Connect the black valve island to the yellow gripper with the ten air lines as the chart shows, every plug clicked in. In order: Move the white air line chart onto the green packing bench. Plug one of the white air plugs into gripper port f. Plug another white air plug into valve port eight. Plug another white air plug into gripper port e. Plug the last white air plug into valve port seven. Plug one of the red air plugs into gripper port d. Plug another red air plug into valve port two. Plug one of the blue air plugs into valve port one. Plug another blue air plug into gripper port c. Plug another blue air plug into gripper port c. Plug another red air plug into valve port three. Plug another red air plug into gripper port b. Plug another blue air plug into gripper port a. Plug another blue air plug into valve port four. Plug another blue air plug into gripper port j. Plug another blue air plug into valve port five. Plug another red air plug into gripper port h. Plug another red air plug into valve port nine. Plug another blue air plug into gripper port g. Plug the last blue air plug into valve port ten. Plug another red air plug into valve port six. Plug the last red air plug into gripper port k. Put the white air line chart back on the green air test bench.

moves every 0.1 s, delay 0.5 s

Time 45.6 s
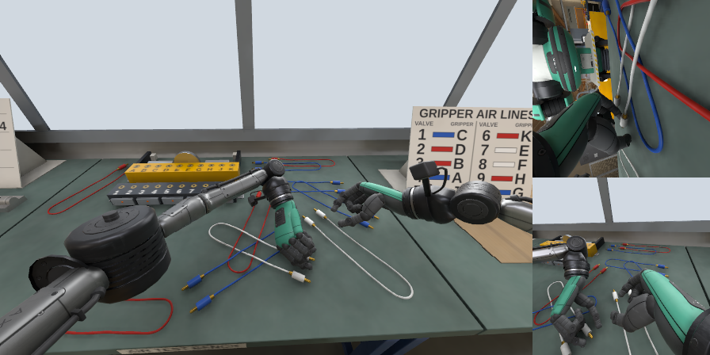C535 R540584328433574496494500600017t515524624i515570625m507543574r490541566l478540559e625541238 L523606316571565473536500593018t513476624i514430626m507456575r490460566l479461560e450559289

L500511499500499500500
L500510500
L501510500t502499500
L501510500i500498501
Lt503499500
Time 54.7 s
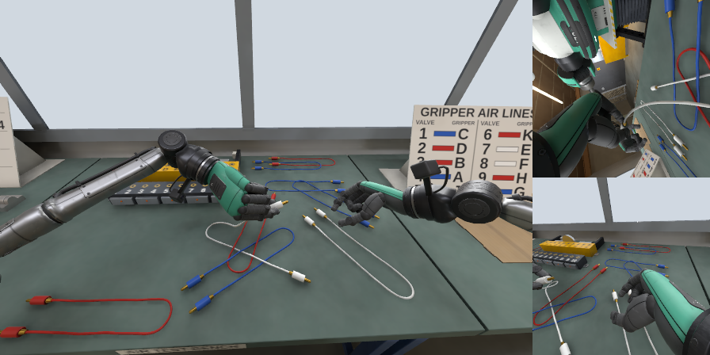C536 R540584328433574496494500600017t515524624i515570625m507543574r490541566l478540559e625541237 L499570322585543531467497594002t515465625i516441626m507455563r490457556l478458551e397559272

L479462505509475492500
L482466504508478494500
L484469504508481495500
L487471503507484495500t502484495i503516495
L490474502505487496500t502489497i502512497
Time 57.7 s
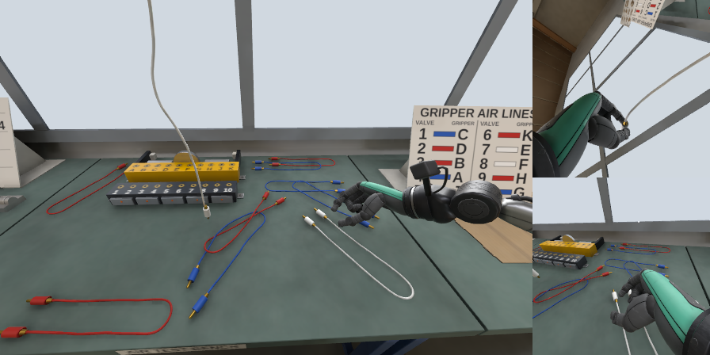C536 R540584328433574496494500600017t515524624i515570625m507543574r490541566l478540559e625541237 L464452334496486599400499496003t515465624i515441626m507455564r490457557l479459552e389516264

Lm500501501
hold
hold
hold
hold
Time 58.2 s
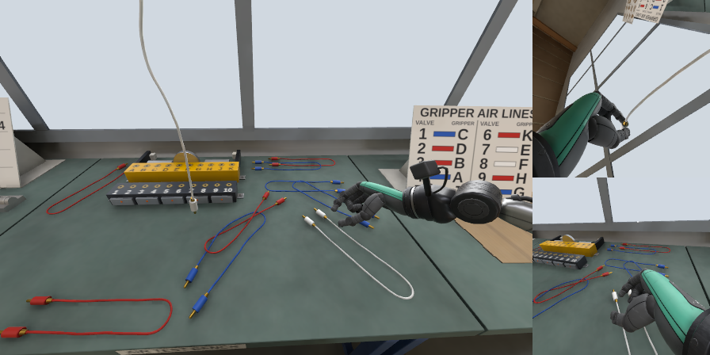C536 R540584328433574496494500600017t515524624i515570625m507543574r490541566l478540559e625541237 L464441333496486599400499496003t515465624i516440626m506455564r489457556l478458551e395510267

hold
hold
hold
hold
hold
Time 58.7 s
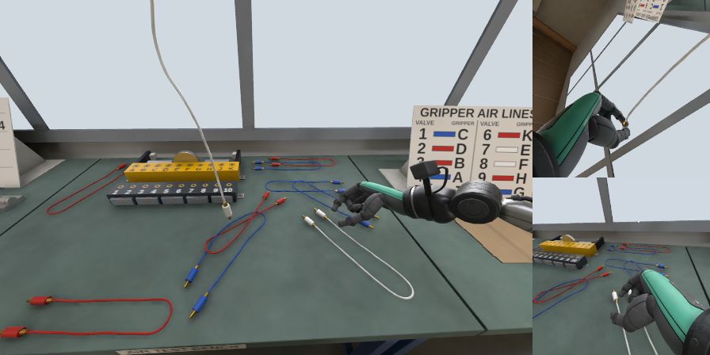C536 R540584328433574496494500600017t515524624i515570625m507543574r490541566l478540559e625541237 L464441333496486599400499495002t515465624i516440626m507456564r490457557l478459552e395510267

hold
hold
hold
hold
hold
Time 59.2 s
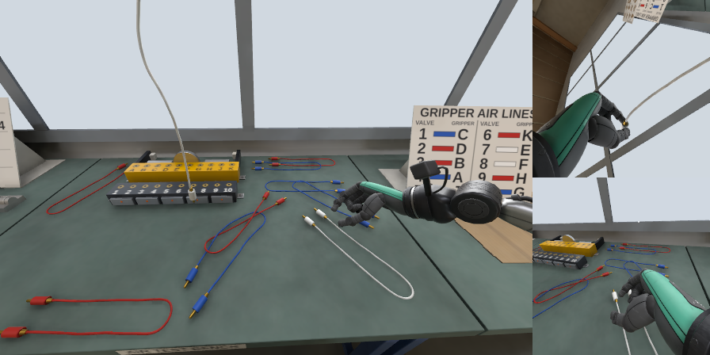C536 R540584328433574496494500600017t515524624i515570625m507543574r490541566l478540559e625541237 L464441333496486599400499495002t515465624i516440626m507456564r490457557l478459552e395510267

hold
hold
hold
hold
hold
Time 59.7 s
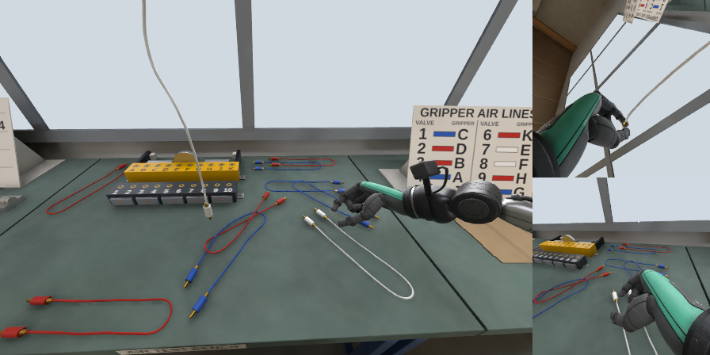C536 R540584328433574496494500600017t515524624i515570625m507543574r490541566l478540559e625541237 L464441333496486599400499495002t515465624i516440626m507456564r490457557l478459552e395510267

hold
hold
hold
hold
hold
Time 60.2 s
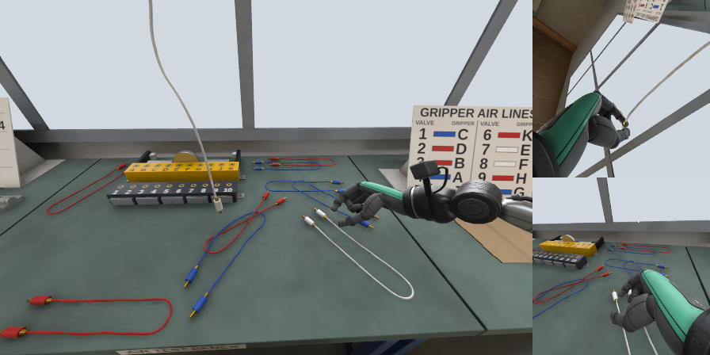C536 R540584328433574496494500600017t515524624i515570625m507543574r490541566l478540559e625541237 L464441333496486599400499495002t515465624i516440626m507456564r490457557l478459552e395510267

hold
hold
hold
hold
hold
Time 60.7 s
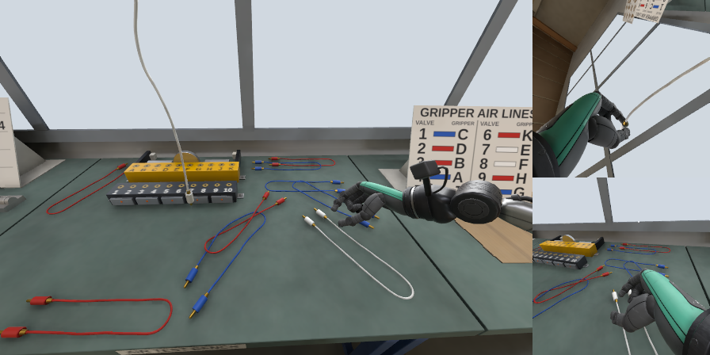C536 R540584328433574496494500600017t515524624i515570625m507543574r490541566l478540559e625541237 L464441333496486599400499495002t515465624i516440626m507456564r490457557l478459552e395510267

Lt502490497l501500500
hold
hold
hold
hold
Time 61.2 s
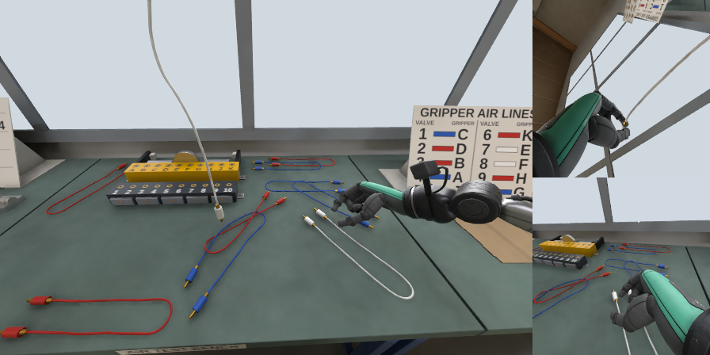C536 R540584328433574496494500600017t515524624i515570625m507543574r490541566l478540559e625541237 L464441333496486599400499495002t515465624i516440626m507456564r490457557l478459552e395510267

hold
hold
hold
hold
hold
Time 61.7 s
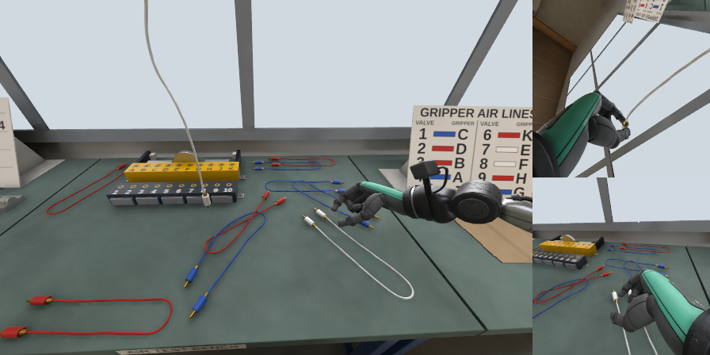C536 R540584328433574496494500600017t515524624i515570625m507543574r490541566l478540559e625541237 L464441333496486599400499495002t516465624i516440626m507456564r490457557l478459552e395510267

hold
hold
hold
hold
hold
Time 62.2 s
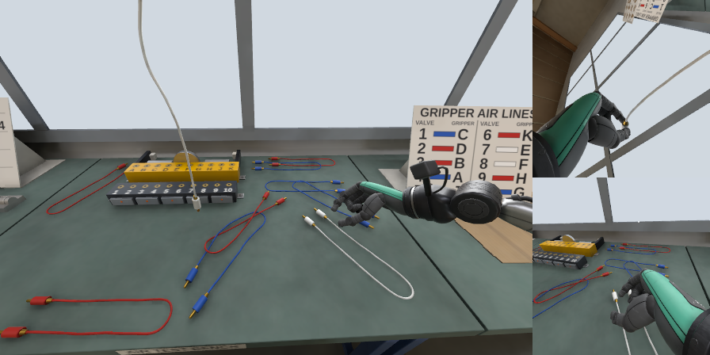C536 R540584328433574496494500600017t515524624i515570625m507543574r490541566l478540559e625541237 L464441333496486599400499495002t516465624i516440626m507456564r490457557l478459552e395510267

hold
hold
hold
hold
hold
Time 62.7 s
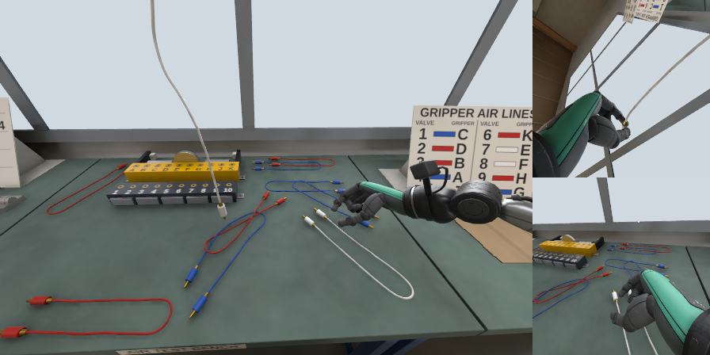C536 R540584328433574496494500600017t515524624i515570625m507543574r490541566l478540559e625541237 L464441333496486599400499495002t516465624i516440626m507456564r490457557l478459552e395510267

hold
hold
R492499501 L498500501499498499500
R482499502 L497500502497496498500
R468498504 L495502503495493498500
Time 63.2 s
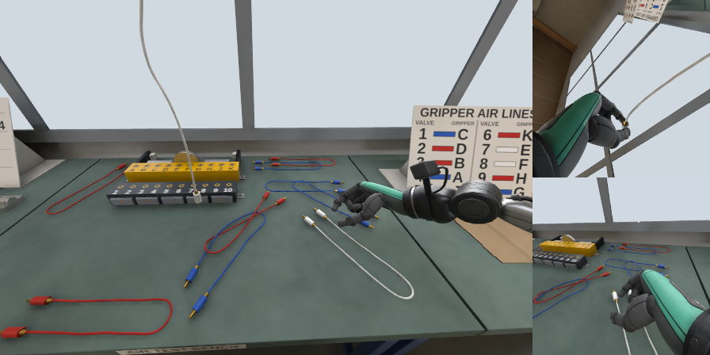C536 R540584328433574496494500600017t515524624i515570625m507543574r490541566l478540559e625541237 L464441333496486599400499495002t516465624i516440626m507456564r490457557l478459552e395510267

R457498506 L493504504493490497500
R448497508 L492504505492488497500
R445496508 L492504506492487497500
R444497508500501500500e474515545 L492504505492487496500t501489497
R444497508e470513544 L492505505491487496500t501490497i501509498
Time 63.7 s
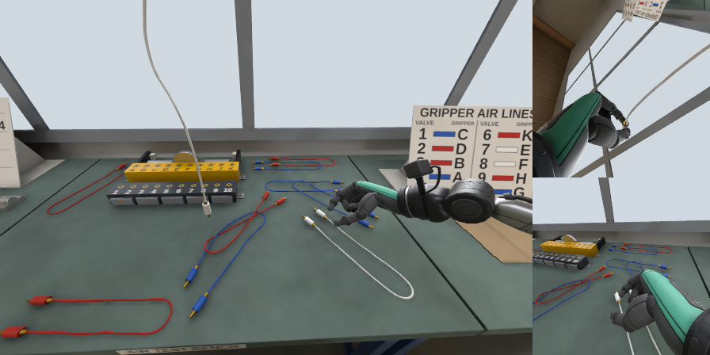C536 R535584329433574496494501600017t515524624i515570625m507543574r490541566l478540559e623543243 L463441334491489599400501491002t516465624i516440626m507456564r490457557l478459552e395508267

R446496507e467512541 L492504506491487497500
R452497506e466510535 L491504506492487497500t501490497i501511497
R464498505 L492505506492487496500t501491497i501510497
R477499503 L492504505492487496500
R489499501 L492504506491488497500
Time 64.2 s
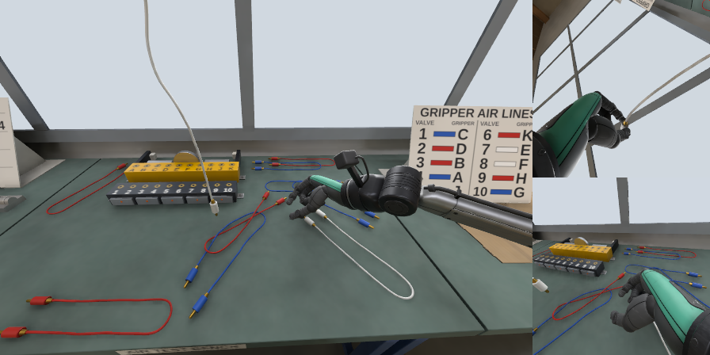C536 R507582333433574495494501600017t515524624i515570625m507543574r490541566l478540559e611552266 L458444337469505595405504469002t516465624i516440626m507456564r490457557l478459552e399502266

L492504506492488497500t501490497i501511497
L493507506492488497500i501510497
L493511505493490497500e507493499
L495518504495493498500
L496523502498496499500t500491497
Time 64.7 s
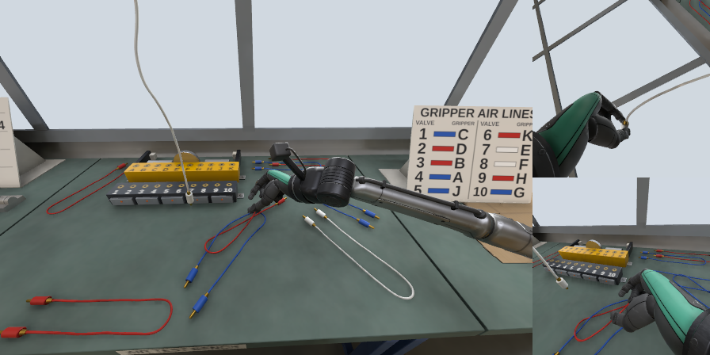C536 R488582335434575496494501600017t515524624i515570625m507543574r490541566l478540559e599555278 L452448340448522583415503447002t516465624i516440627m507456564r490457557l478459552e406496267

L498527501499498499500
L500528500t500490497
L500525500t501488496i502512496r500500499
L500521499t501486496i502514496m500499499l500499499
L500518499t501488496i502512496
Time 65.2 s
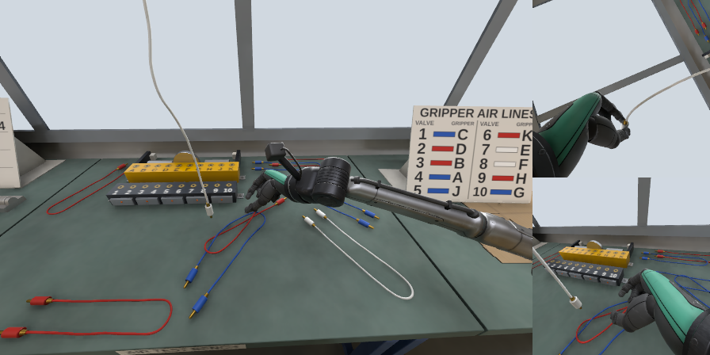C536 R487581336433574496495500600017t515524624i515570625m507543574r490541566l478540559e598555278 L448455343436534570426500433002t516465624i515440626m507456564r490457557l478459552e408496268

L500516500t500491497i501510497
L500515500l501500501
L500514500m500501501
L501511500r500500501
L500506500
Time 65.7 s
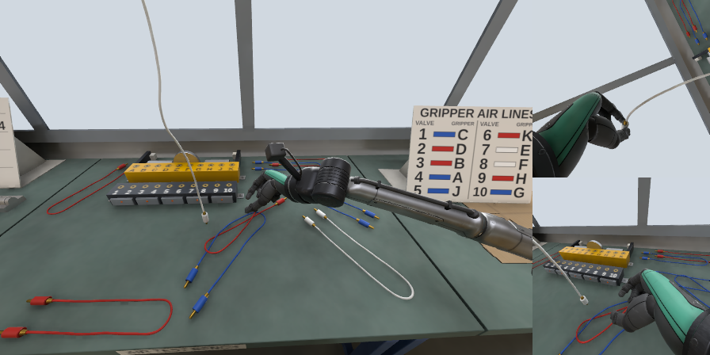C536 R487581336433575496495500600017t515524624i515570625m507543574r490541566l478540559e599555278 L448467343436534569427500432002t516465624i515440626m507456564r490458557l478459552e403502268

L500503499
hold
hold
L500499500
hold
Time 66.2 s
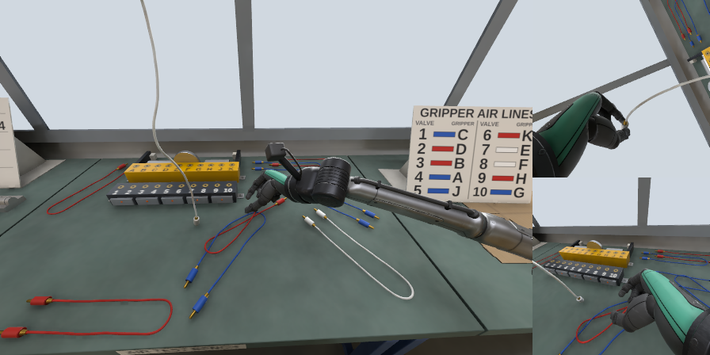C536 R487581336433575496495500600017t515524624i515570625m507543574r490541566l478540559e599555278 L448476343436534569427500432002t516465624i515440626m507456564r490458557l479458552e399506268

hold
hold
hold
hold
hold
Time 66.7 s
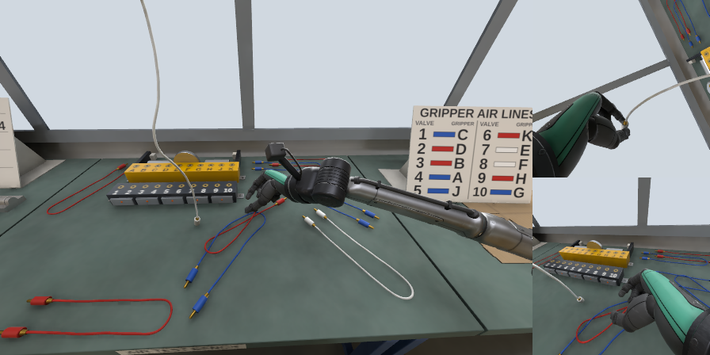C536 R487581336433575496495500600017t515524624i515570625m507543574r490541566l478540559e599555278 L448476343436534569427500432002t516465624i515440626m507456564r490457557l479458552e399506268

hold
hold
hold
hold
hold
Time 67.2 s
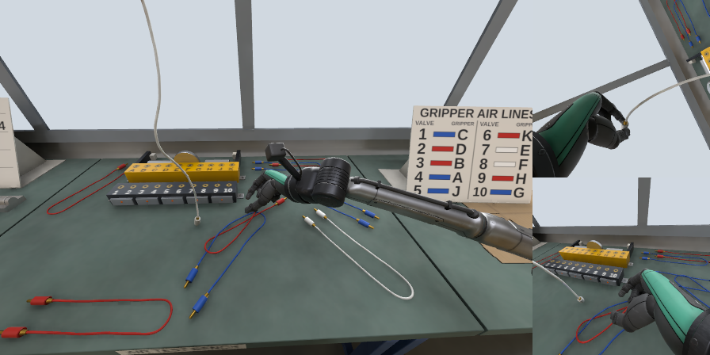C536 R487581336433575496495500600017t515524624i515570625m507543574r490541566l478540559e599555278 L448476343436534569427500432002t516465624i515440626m507456564r490457557l479458552e399506268

hold
hold
hold
Re502487502
Re503476504
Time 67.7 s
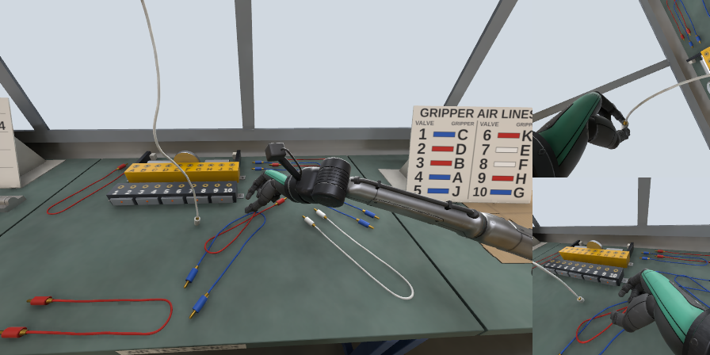C536 R487581336433575496495500600017t515524624i515570625m507543574r490541566l478540559e599555278 L448476343436534569427500432002t516465624i515440626m507456564r490457557l479458552e399506268

R500499500e503472504 Le499497497
Re501472503
Re501472502
Re499472502
R500499499e498473502
Re495471502
Re496478501
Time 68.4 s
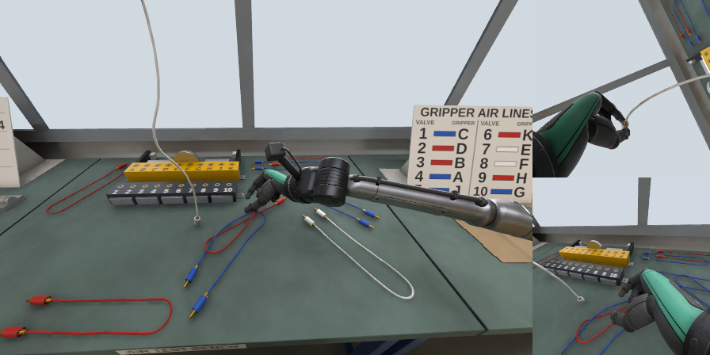C536 R487581335433574496495501600017t515524624i515570625m507543574r490541566l478540559e599547279 L448476342436534569427500432002t516465624i515440626m507456564r490457557l479458552e399506268

hold
R500500500
hold
hold
hold
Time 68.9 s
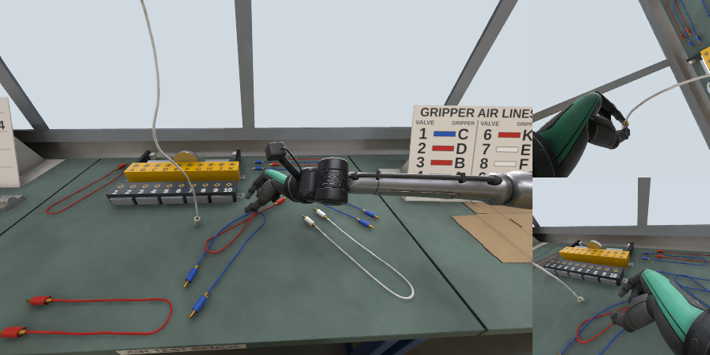C536 R487581335433574496495501600017t515524624i515570625m507543574r490541566l478540559e598530280 L448476342436534569427500432002t515465624i515440626m507456564r490457557l479458552e399505268

hold
hold
hold
Rt500497500i500502500
R498502500500500501500 L500499500
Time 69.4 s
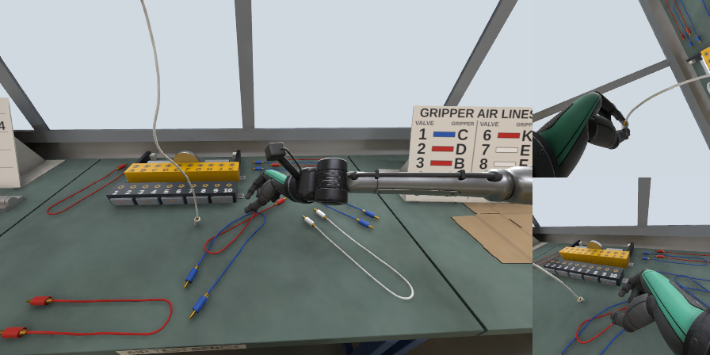C536 R487582336433575496495501600017t515524624i515570625m507543574r490541566l478540559e598530280 L448476343436535569427500432002t515465624i515440626m507456564r490457557l479458552e399505268

R489508500502500503500 L500498500
R478515500504500505500
R466522501505500508500
R458527501506501510500e474545515
R456529501507501510500e470550512
R457527501507501509500e468550508
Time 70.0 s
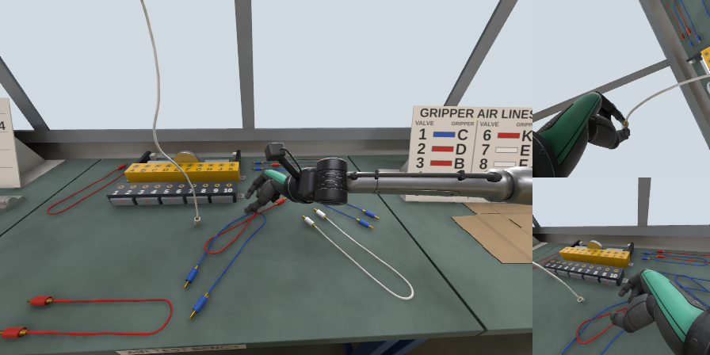C536 R487582336433574496495501600020t515522624i515571625m507543574r490541566l478540559e598531280 L448476343436534569427500432002t515465624i515440626m507456564r490457557l479458552e399505268

R462519501505501507500e469537506 L500499499
R467510502
R474504502
R480503501
R490501501
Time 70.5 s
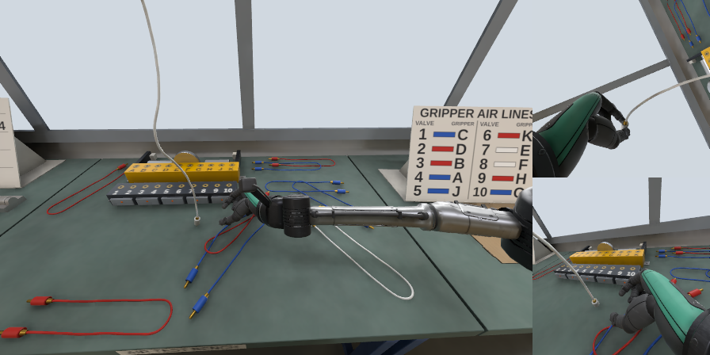C536 R466595337423563503496489599021t515521624i515572625m506543574r490541566l478540559e583554288 L448476343436535569427500432002t515465624i515440626m507456564r490457557l479458552e399505268

hold
hold
hold
hold
R499500500
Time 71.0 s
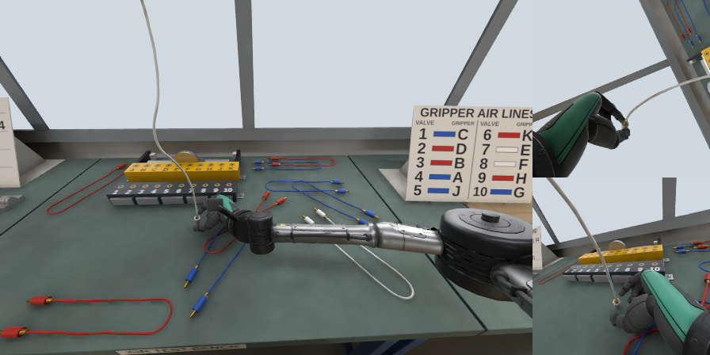C536 R452599338420559506497486599021t515521624i515572625m506543574r490541566l478540559e573560290 L448475342436534569427500432002t515465624i515440626m507456564r490457557l479458552e399505268

hold
hold
R502501500503501506500t500505500i500496500
R503502500505502510500
R503502500504502508500t500505500i500496500e504520490
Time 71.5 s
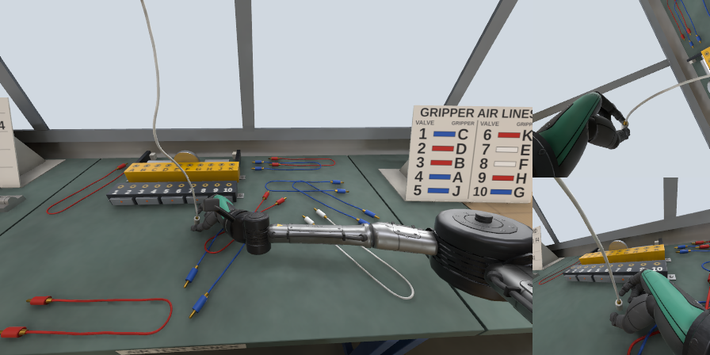C536 R452599338420559506497486599021t515521624i515572625m506543574r490541566l478540559e572561290 L448476342436534569427500432002t515465624i515440626m507456564r490457557l479458552e399505268

Rt500504500i500496500
Rt500504500i500496500
Ri500496500
Rt500504500i500496500
Ri500496500 Lt500491498i502510497
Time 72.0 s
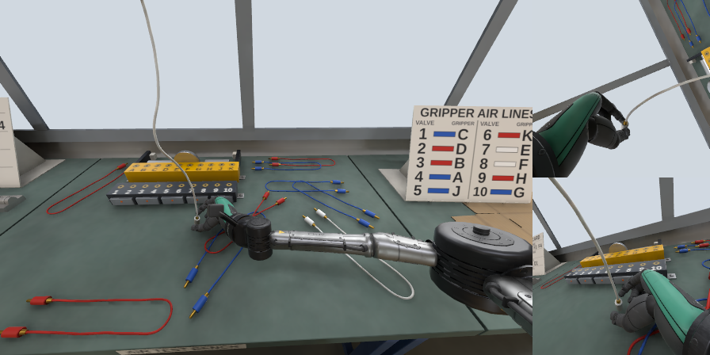C536 R452599338415552510500482598015t515525624i515569625m507543574r490541566l478540559e573568287 L448476343436535569427500432002t515465624i515440626m507456564r490457557l479458552e399505268

Rt500504500i500496500
Rt500504500i500495500
Ri500495500
Rt500502499i500497499
Rt500508497i501492497m500500498r500500498l501500499
